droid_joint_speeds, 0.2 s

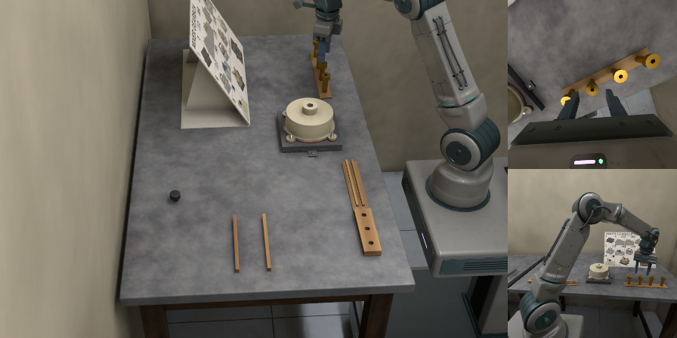R joints 44 28 -17 88 9 65 -41, 361 -450 97, 0 0 -100, -37 -93 0, 50. Torso joints 410. Base. Camera 657 1277 1161, -4 -75 -66, -100 5 0

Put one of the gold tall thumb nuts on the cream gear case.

[0.01, 0.08, 0.02, 0.12, 0.03, -0.19, -0.02, 0.60, 0.000, 0.000, 0.000, 0.00]
